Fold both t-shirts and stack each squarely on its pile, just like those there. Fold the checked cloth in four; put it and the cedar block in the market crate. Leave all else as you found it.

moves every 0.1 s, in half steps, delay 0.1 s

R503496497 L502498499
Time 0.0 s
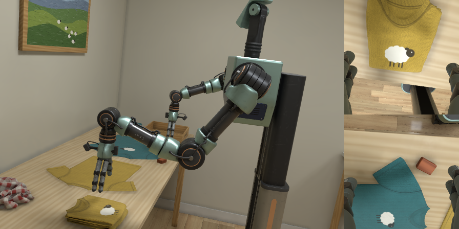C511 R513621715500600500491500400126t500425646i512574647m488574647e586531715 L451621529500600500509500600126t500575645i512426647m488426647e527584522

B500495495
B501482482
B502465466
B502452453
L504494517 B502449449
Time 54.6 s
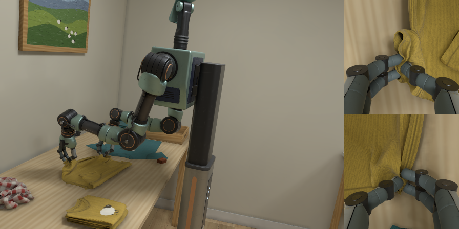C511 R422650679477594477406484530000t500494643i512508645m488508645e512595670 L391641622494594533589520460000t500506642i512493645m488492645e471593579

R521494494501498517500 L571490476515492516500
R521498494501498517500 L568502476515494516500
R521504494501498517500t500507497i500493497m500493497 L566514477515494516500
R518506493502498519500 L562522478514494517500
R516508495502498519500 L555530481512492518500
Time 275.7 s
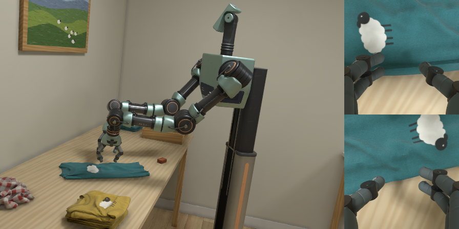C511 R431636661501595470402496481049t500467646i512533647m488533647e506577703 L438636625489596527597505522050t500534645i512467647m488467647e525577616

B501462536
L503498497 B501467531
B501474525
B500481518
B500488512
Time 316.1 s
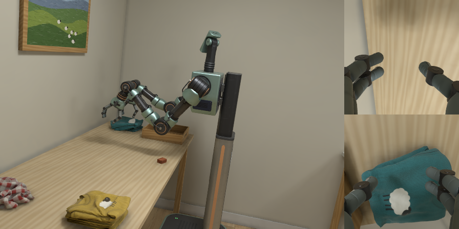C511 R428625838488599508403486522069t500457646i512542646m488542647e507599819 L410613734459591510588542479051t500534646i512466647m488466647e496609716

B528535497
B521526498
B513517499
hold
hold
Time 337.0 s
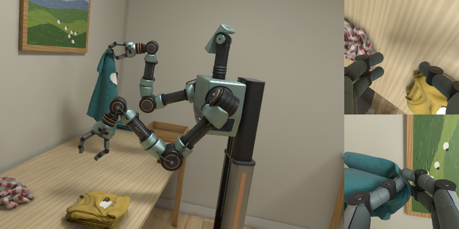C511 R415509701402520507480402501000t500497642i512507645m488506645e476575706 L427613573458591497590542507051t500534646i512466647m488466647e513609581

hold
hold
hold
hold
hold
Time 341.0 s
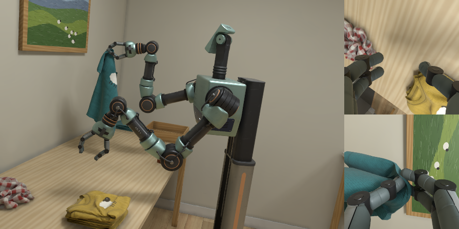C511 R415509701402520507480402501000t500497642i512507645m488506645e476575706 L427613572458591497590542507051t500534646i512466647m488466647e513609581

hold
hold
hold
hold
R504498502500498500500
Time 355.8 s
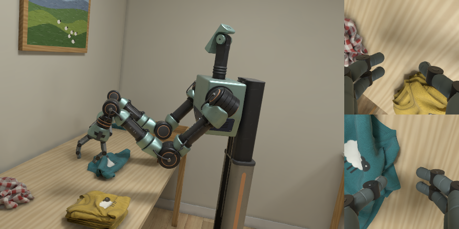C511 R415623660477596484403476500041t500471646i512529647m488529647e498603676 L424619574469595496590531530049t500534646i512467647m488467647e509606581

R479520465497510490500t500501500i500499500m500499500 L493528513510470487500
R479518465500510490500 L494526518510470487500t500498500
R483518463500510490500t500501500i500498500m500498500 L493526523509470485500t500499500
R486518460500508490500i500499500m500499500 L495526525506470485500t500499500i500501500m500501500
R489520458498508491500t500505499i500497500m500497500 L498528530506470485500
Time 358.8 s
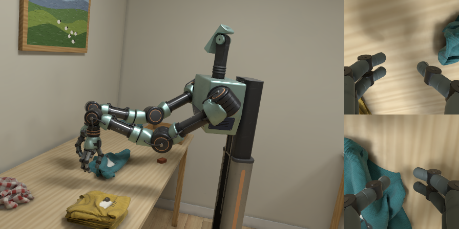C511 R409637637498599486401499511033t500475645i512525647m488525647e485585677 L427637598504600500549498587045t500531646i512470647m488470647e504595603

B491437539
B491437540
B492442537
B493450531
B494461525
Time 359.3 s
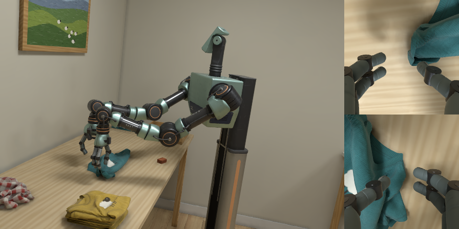C511 R411637646500599486400499498033t500475645i512525647m488525647e482584692 L434637610505600500537498593045t500531646i512470647m488470647e509595621

B496475516
B498488508
hold
hold
hold
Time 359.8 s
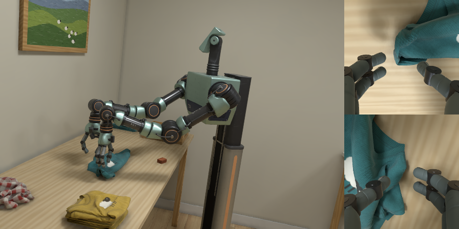C511 R412637650500599486400499493033t500475645i512525647m488525647e480584700 L436637615505600500533498595045t500531646i512470647m488470647e510595629

hold
hold
hold
hold
hold
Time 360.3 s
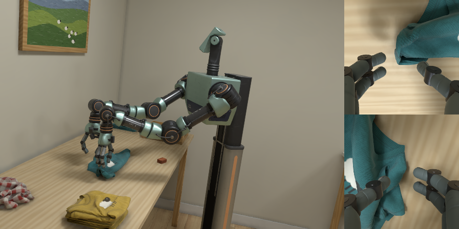C511 R412637650500599486400499493033t500475645i512525647m488525647e480585700 L436637615505600500533498595045t500531646i512470647m488470647e510595629

R503502500 L503502500
R503508500 L503508500t500499500i500501500m500501500
R504516502 L501516502
R503520500 L501522502
R503524500 L503526500502500499500t500499500i500502500m500501500
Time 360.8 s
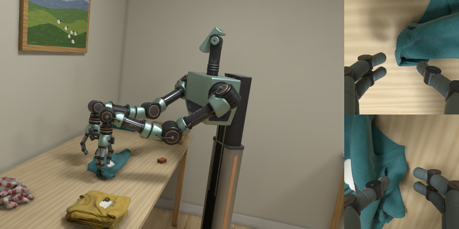C511 R412639649500599486400499493033t500475645i512525647m488525647e480585700 L436639615505600500533498595043t500530646i512470647m488470647e511595629

R503526500 L502528499i500501500
R503526500499500498500 L502526499t500495499i500504499m500504499
R503526500 L500526500501500502500t500499500i500501500m500501500
R502524499500500500500 L503526500t500496499i500504499m500503499
R502526499 L503526500t500499500i500501500m500501500
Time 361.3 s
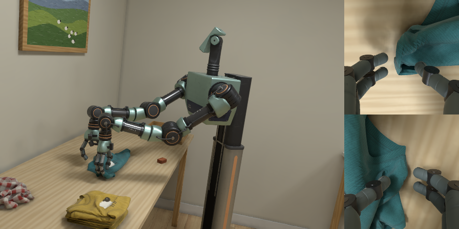C511 R412647649501599485400500493033t500475645i512525647m488525647e478583700 L436647614505600502533497594038t500528645i512473647m488472647e511596628

R502524499500500500500 L503526500502500499500t500500501
R504524502 L500524500t500500501
R504516502 L500518500
R504512502 L501512502501500502500t500500499
R504504502500500500500
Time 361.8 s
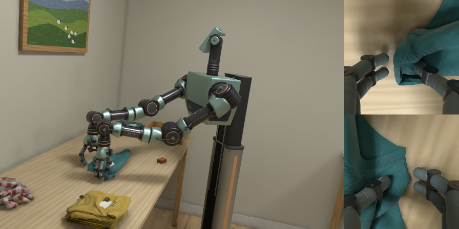C511 R412653648502599486400501493033t500475645i512525647m488525647e477581700 L435653614506600502532496594036t500527646i512474646m488473646e511595627

hold
hold
hold
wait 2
R505496503 Lt500501501
R507496505
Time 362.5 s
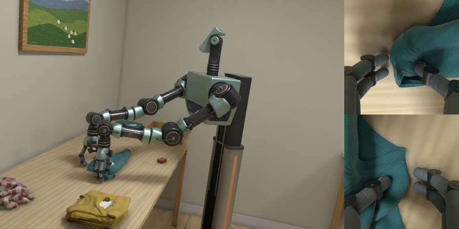C511 R412654648502599486400501493033t500475645i512525647m488525647e476579700 L436654614505600503532495594037t500527645i512474646m488473646e511596627

hold
hold
R504496502
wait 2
R504498502 L503500500t500499500
R504500502 L503502500
R504504502 L503504500
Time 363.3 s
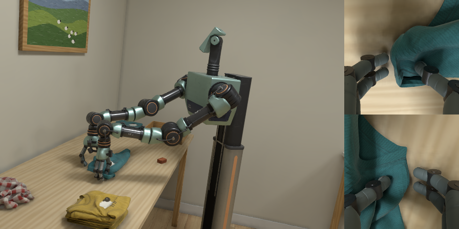C511 R412654648502599486400501493033t500475645i512525647m488525647e476580700 L436654614505600503532495594037t500527646i512474646m488473646e511596627

R504504502 L503506500
R504504502
R506506501 L503504500
hold
R507504502
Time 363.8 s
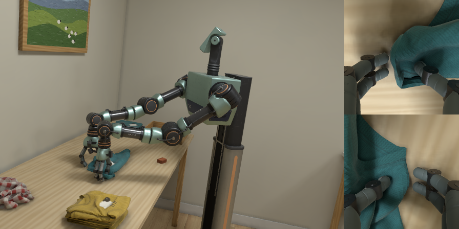C511 R411654648501599486400500493032t500475645i512525647m488523646e475577700 L436654614505600503533495594036t500527646i512474646m488473646e511596627

Rm500501501
hold
Rt500500501 L503504500t500501499
Rt500501500i500499500 Lt500498499i500501500m500501500
R510506502t500506499i500495499m500497500 L503506503502500499500t500494498i500504499m500504499
R511506501t500512496i500490497m500492498 L504504505504500499500t500500501i500501500m500501500
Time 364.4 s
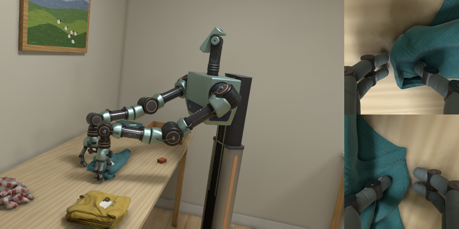C511 R412654648501599486400500493032t500475646i512524647m488524646e475578700 L436654614505600503532495594036t500527645i512474646m488474646e511596627

R513504503t500519493i500485495m500486496 L504502502504500499500t500493499i500506499m500506499
R513504503t500516494i500487496m500485496 L504502502506498498500t500500502i500502501m500502501
R511502504t500512495i500489497m500488497 L504502505506498498500t500498501i500503501m500504501
R510500502t500507499i500493499m500492499 L504502505506500498500t500497501i500503501m500504501
R510500502t500503500i500496500m500496500 L505504506t500497499i500503499m500503499
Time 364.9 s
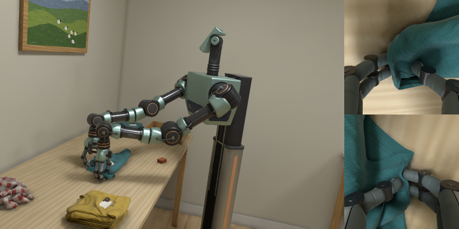C511 R413655648501599486400501493000t500494639i512509642m488509642e478582700 L436654615507599509532490594026t500522645i512478646m488479647e510594625

R508504501t500503500i500496500m500496500 L505504506504500499500t500490497i500508498m500508497
R508506501500500500500t500501501m500497500 L506504508506500498500t500482493i500514495m500514495
R511506501t500502500 Li500513496
R514506501t500502500 L503500503t500481491i500516494m500515494
R514506501t500506498i500494498m500494499 L504500505t500485493i500513496m500513495
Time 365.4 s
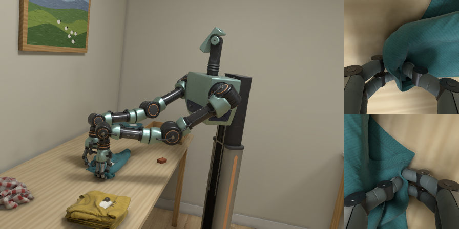C511 R413655648501599486400500493000t500494641i512509644m488509643e479584700 L436655617508599512532486594000t500508641i512490643m488490643e510594625

R514506501i500493498m500493499 L505502506
R515506503t500512494i500488495m500488496 L505504506
Ri500487495m500487496 L503502507t500484492i500513494m500513495
R513508503t500515491i500485493m500485494 L505504509i500514494
R513508503t500516491i500485493m500485494 L505504509m500514494
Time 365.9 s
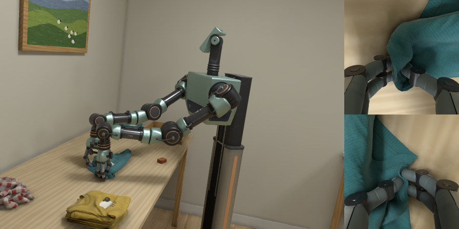C511 R415655648500599486400499493000t500495642i512508645m488508644e481587700 L437655618508599512532486594000t500506641i512492644m488492644e511595626

Ri500485493
Lt500485492
R510506502t500516491 Li500514494
Rm500485494 L504506502
R507508502
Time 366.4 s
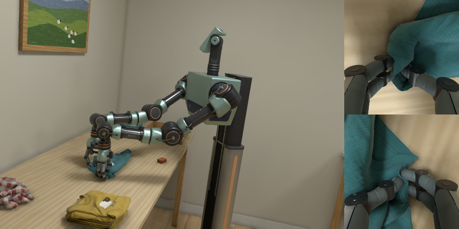C511 R416655648501599486400500493000t500495642i512508645m488508644e482588700 L437655619508599512532486594000t500505641i512492644m488492644e511595626

Lm500515494
hold
hold
R507502505497500500500 L504500502500502500500t500484492
R508494506497498500500 L504492502500504503500
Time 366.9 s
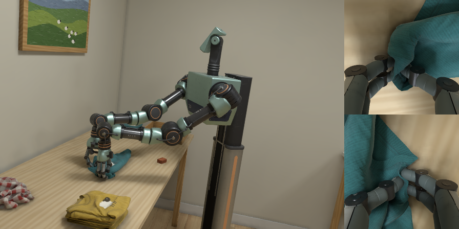C511 R416655648501599486400500493000t500495642i512507645m488508644e482588700 L437655619508599512532486594000t500506641i512492644m488492644e511595626

R508484509496496501500m500484493 L501484502497506505500t500484491i500514493
R504472512494494502500t500517491 L500474500496510508500t500483491i500515493m500516493
R504464512491494505500t500515492i500486493m500486494 L498462501498512510500
R503458513490492503500t500509496i500491496m500491497 L500456500498514510500
R503454513490490503500t500504498i500494498m500495498 L497452500496518514500t500483490i500516492
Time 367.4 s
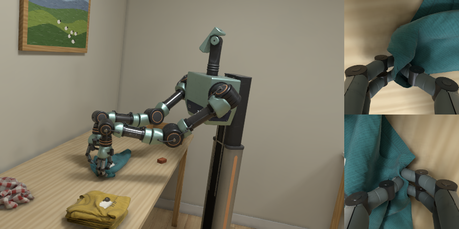C511 R417650650499598481401497490000t500495642i512507645m488508645e486594702 L437651618503599510539489592000t500505642i512492645m488492645e513598628

R501448514489490506500m500494498 L496448498495520517500
R501442514488490507500t500505498 L495444497497524518500
R501440514486490509500 L496438495495526519500
R496438514486490509500 L495436494495528522500
R494440515488490507500t500507497i500493497m500493497 L495440494495528522500
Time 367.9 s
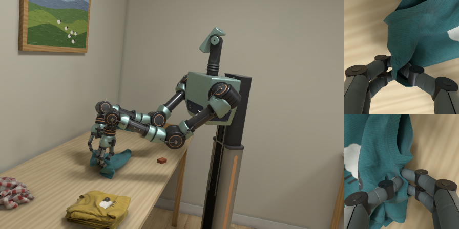C511 R416637653496596471402490482000t500494643i512507645m488508645e489599705 L435637618490599507557500582000t500505642i512492645m488492645e515600631

R491440515489492509500t500506498m500494498 L494440492498530523500
R490440513489492512500 L492440491496530524500
R489440512490494513500 L492438491496530524500
R489438512490494513500t500507497m500493497 L492438491495528525500
R488440510490496513500 L492438491495526525500
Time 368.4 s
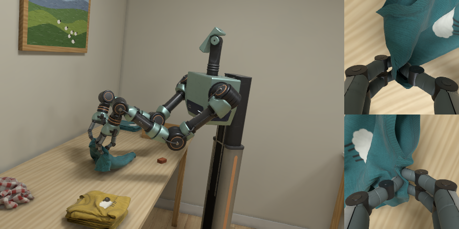C511 R414622657489591461405479476000t500494643i512508646m488508646e488599708 L432622616472595509575516565000t500505642i512492645m488492645e517602630

R488438510491496515500 L491438492495526525500
R488438507493496516500 L489438493495524522500
R488436504491496518500 L488436492493522523500
R487436503492498519500 L488434492493518523500
R487434503494498521500 L487434493493516523500
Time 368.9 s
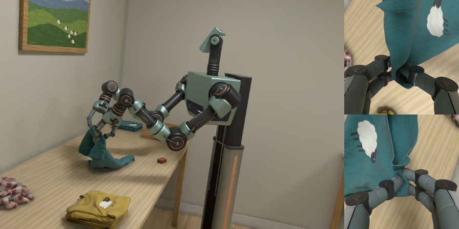C511 R409604658478585453411462475000t500494643i512508646m488508646e485598710 L428604613452587513581538544000t500505642i512492645m488492645e516601626

R486432501494498521500 L482432494490514523500
R484432503493498523500 L479432494490512523500
R484432503493498523500 L478434495492508522500
R484432503493500523500 L478432495492506522500
R483432501493500523500 L479430496490506523500
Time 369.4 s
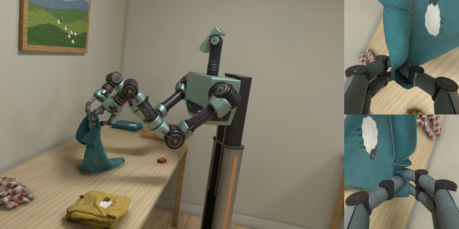C511 R405587659462576447421444476000t500494643i512508646m488508646e482595709 L422587611437577512576557532000t500505642i512492645m488492645e512597623

R483430501493500523500 L481430495490504523500
R486428501495500525500 L481430495492504522500
R486430501495500525500 L482430497491504520500
R487430500495498522500 L485430497491502520500
R487428500494500521500 L486428499492502522500
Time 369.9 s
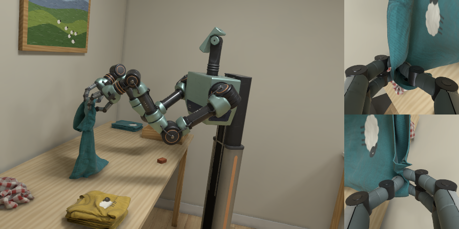C511 R399569659447564444434427479000t500494643i512508646m488508646e479591708 L416569610424565509565572524000t500505642i512492645m488492645e508591622

R490430500494500521500 L487430497494502521500
R490432500494500521500 L489430496492502519500
R492438499495500519500 L492436496494502518500
R492440499494500518500 L492442499494502518500
R494448499494500515500 L494450499494502515500
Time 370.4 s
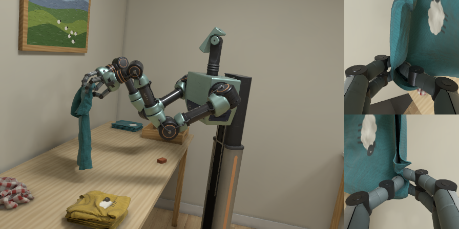C511 R396553658438552441447417483000t500495643i512508646m488508646e477587707 L413553609415553507553583519000t500505642i512492645m488492645e505587620

R496454501496500514500 L496454501496502514500
R497464500498500510500 L497462500496502511500
R497466500496500508500 L499466498498500510500
R500474500498500507500 L500474500498500507500
R501482502499500506500 L501482502498500504500
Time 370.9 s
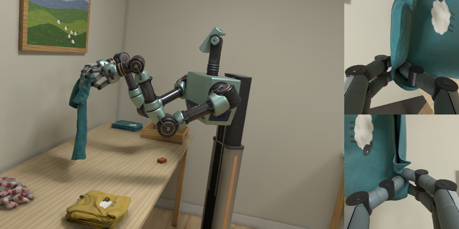C511 R394542658433543439456411486000t500495643i512508646m488508646e474583707 L411541609410542507543589515000t500505642i512492645m488492645e503583619

R501490502 L501490502498500504500
R501494502 L503494500
hold
hold
hold
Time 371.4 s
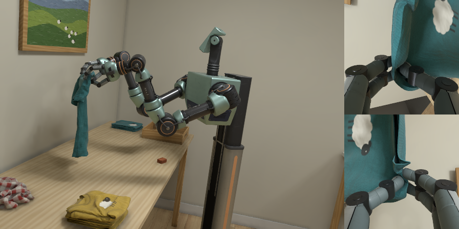C511 R394540658432542439458410486000t500495643i512508646m488508646e474583707 L410540609409541506541590515000t500505642i512492645m488492645e503583620

hold
R503498500
hold
hold
R501498502
